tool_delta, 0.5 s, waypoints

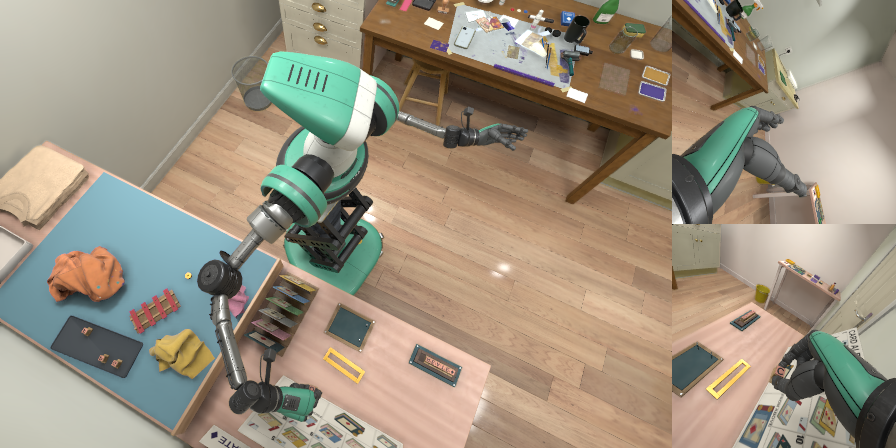R -75 1127 0, 21 96 18, 94 -15 -32, 5, tips 17 32 124, 16 59 125, 7 45 63, -10 43 56, -22 42 51. L 618 1061 786, 80 -18 -57, -60 -27 -75, 96, tips 15 12 123, 21 -106 124, 4 -106 125, -13 -107 122, -28 -104 102. Base. Camera 1390, -1 91 41, 100 1 0

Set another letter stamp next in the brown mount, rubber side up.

R499500500500499501495t500517494i502485494m500500500r500500500l500500500 L501500500500499500500 B600531526
